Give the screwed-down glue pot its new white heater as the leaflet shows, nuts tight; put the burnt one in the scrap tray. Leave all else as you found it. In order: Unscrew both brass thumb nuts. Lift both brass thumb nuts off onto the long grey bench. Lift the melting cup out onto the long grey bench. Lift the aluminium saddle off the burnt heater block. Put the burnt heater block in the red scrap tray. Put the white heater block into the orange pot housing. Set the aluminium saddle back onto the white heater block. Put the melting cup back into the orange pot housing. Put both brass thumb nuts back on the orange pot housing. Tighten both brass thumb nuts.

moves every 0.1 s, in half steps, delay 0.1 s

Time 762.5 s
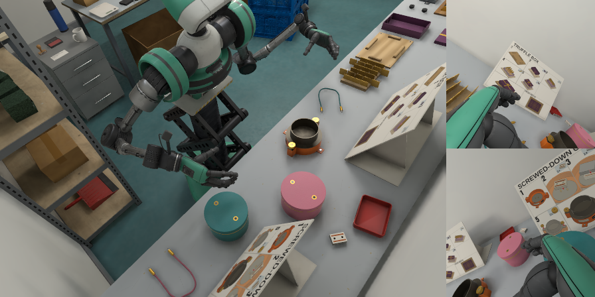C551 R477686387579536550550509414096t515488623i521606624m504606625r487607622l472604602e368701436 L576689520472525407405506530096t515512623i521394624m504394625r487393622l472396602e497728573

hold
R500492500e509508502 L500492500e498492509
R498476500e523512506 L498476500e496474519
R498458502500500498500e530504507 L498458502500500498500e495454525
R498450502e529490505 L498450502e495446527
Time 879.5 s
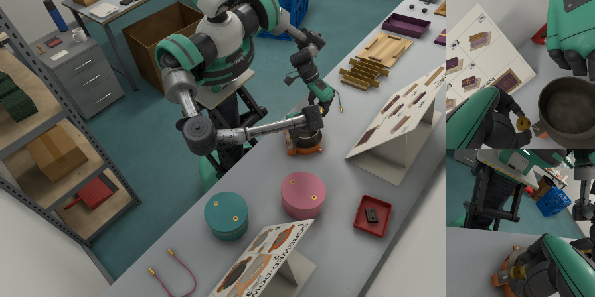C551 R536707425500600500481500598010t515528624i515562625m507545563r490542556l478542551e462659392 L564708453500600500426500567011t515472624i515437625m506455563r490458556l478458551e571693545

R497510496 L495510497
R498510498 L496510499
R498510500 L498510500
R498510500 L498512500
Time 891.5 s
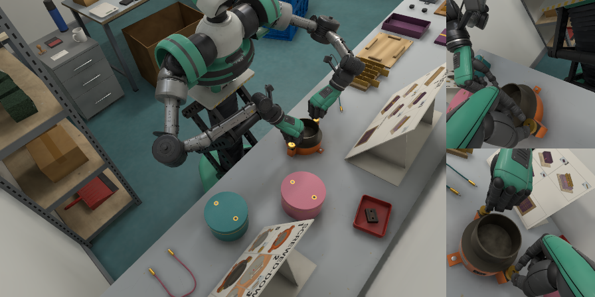C551 R534710425499600499600501507000t515536624i516556626m506543575r490540566l479539560e432674393 L563711453500600501579499561000t515464625i516442626m507457574r490460566l479461560e583675546

R503496495502390498500 L500500500500390500500
R503496495504394499500 L500500500498392500500
R502498502504392501500 L500500500498392500500
R502498502502390500500 L500498500498392500500
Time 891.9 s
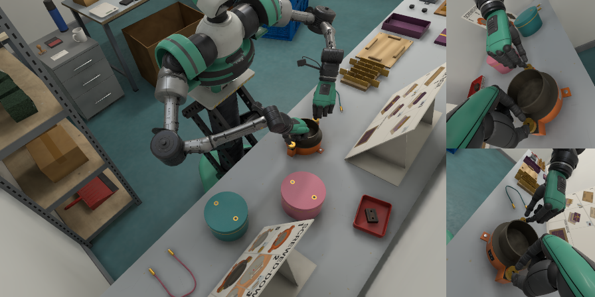C551 R535710424500600499566501575000t515536624i516557625m506543575r490540566l479539560e439670391 L564711453500600501512499599000t515464624i516443625m507457574r490460566l479461560e581673558

R502500502502388500500e591500509 L500500500500388500500
R502508502500384502500 L500508498500384500500
R502518502500380502500 L502518498500378500500
R500518502500408502500 L500518500500406498500
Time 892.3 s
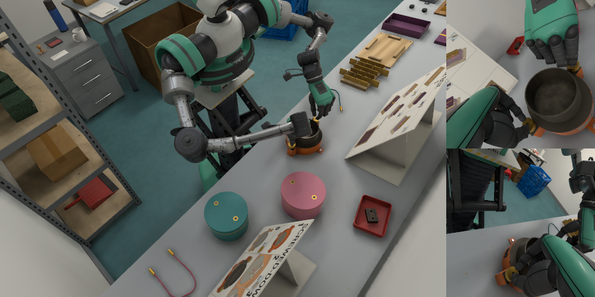C551 R535711424501600500489500599000t515536624i516557625m506543575r490540566l479539560e459670394 L564712453498600500435499576000t515464624i516443625m507457574r490460566l479461560e579681550

R500508502500454502500 L498508500501454496500
Li500499501
R498502500 L500506502502498500500
hold
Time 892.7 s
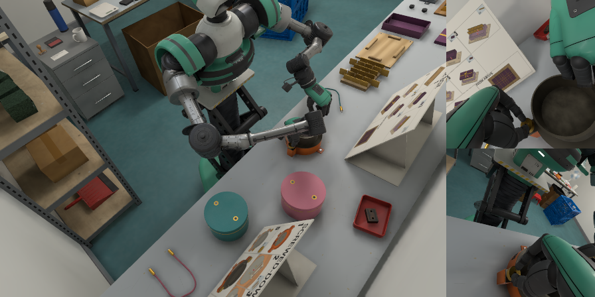C551 R535712424500600500469500595000t515536624i516557625m506543575r490540566l479539560e465670396 L564713453500600499421501562000t514464624i516443625m507457574r490460566l479461560e578685545

hold
R500506500498532500500 L500510500504532499500
R500512500498580500500e431510481 L500514500504580499500
R500514498500608500500t501502500e402510476 L498516502502610500500i499497501
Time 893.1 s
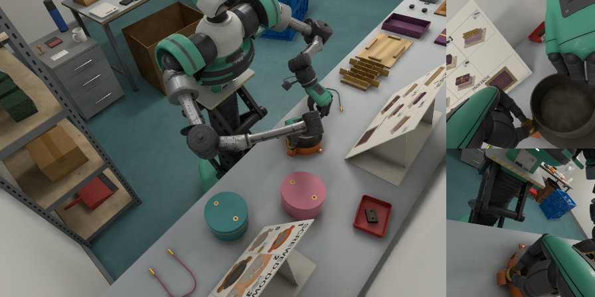C551 R535712424500600499494501600000t514535625i516556625m506543575r490540566l479539560e459671394 L564713452500600500439501579000t515464624i516444625m507457574r490460566l479461560e579681551

R499514496502614500500e397506481 L498516502502614500500e512444565
R497514496502610500500i499502501 L500516502502610500500i499497501e513452536
R497514496500608500500 L500516502502606502500e510468510
R497514496500606500500 L500516502502604502500
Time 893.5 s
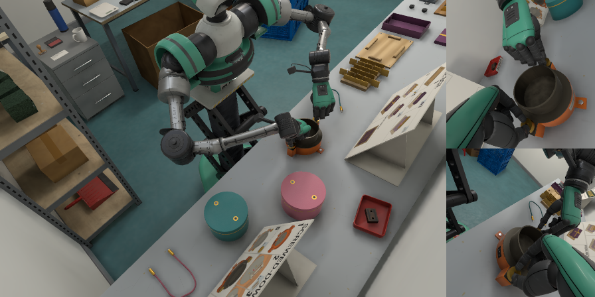C551 R535712424500600499567500574000t514536625i516557626m506543575r490540566l479539560e439670391 L563713453501600500514500599000t515464624i516444625m507457574r490460566l479461560e582671559

R496514499502606500500e440514507 L500516500502606500500
R496516501502606500500e462556526 L500516500500610500500
R498516500500610502500t502501500e488572533 L500516500502614500500i499496501
R498516500500616502500e516564530 L502516500502616500500i499495501
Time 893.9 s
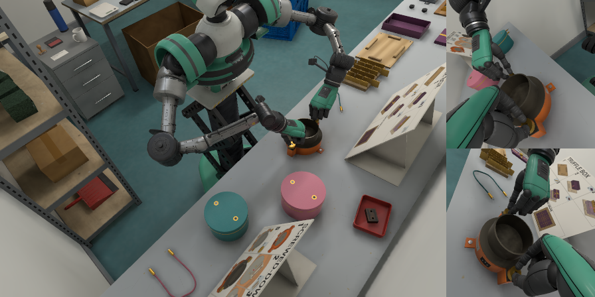C551 R535712424501600499598499518000t514537624i516558626m506543575r490540566l479539560e432674393 L563713453500600499572501569000t515464624i516444625m507457574r490460566l479461560e583672552

R498512500500622502500 L500514500502620500500
R498508500502624502500 L500510500502624500500e497490387
R500498498502572502500i500498499 L502500498502574500500i499495501
R500488498500478502500t500499500 L502488498502478500500t500499501i499494501
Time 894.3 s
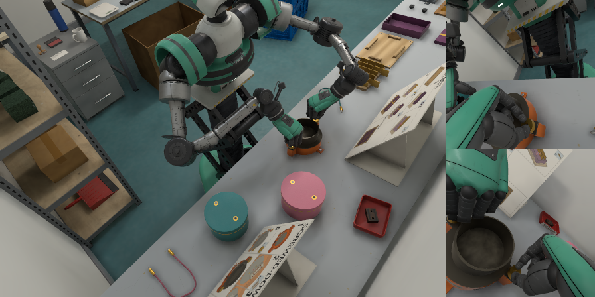C551 R535712424501600500579499439000t516538624i515560626m506543575r490540566l479539560e440686399 L563713453500600499600500494000t515464624i516443625m507457574r490460566l479461560e583672531

R498482500498408502500i500497499 L498482500502408500500
R496484503500382500500t499499500i500499500 L497486505502384500500i500501500
R498492502502382500500t499499500 L499494504500382500500i500503500
R502496498502384498500 L502498502498384500500t500500499i501504499
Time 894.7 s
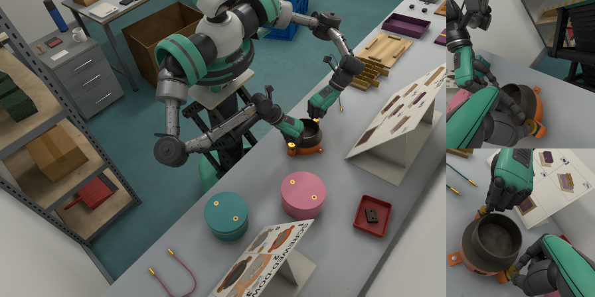C551 R534710424498600499600502507000t516537624i516557626m506543575r490540566l479539560e433679395 L563710453501600501579499562000t515463625i515440626m507457574r490460566l479461560e584671547

R504498497502388498500 L502500500498386502500
R504498497502390500500 L500500498498390502500e488500555
R502498500502390500500 L498500498500392500500t500501500e479536528
R502498502502388500500 L500500500500388500500e476558501
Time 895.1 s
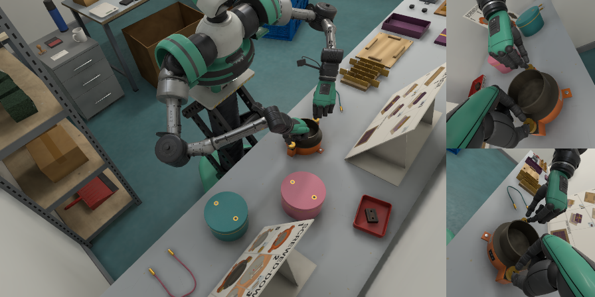C551 R535710424500600498564501577000t515536624i516557626m506543575r490540566l479539560e441677394 L563711453499600501511499599000t515463624i516443625m507457574r490460566l479461560e582672559

R502500502502384502500 L502500500500384500500
R502510502502378502500e607486514 L504508499500380498500
R502518502500382502500e601480519 L502518500500382498500
R500520500500456502500 L500522500500454498500
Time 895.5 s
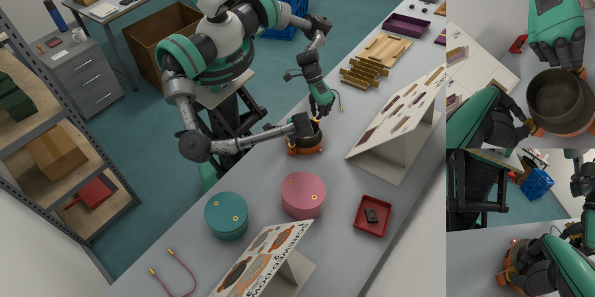C551 R535712424501600500485500599000t515536624i516557626m506543575r490540566l479539560e461674396 L564713453499600499433499575000t515464624i516443625m507457574r490460566l479461560e578684550

R498516500500550502500 L498516498502550498500
R496516499498606500500 L498516500504604497500
R497514496498616500500i500501500 L498516500502616498500
R497514496500614502500 L500516500500614500500
